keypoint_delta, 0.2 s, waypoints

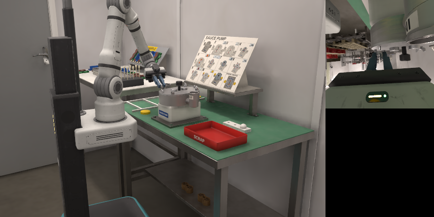R -14 340 1661, 35 50 -79, 91 0 41, 16. Base. Camera 529, 0 27 96, 100 2 0

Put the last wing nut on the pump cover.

R499508500508500502496500498 B500500500
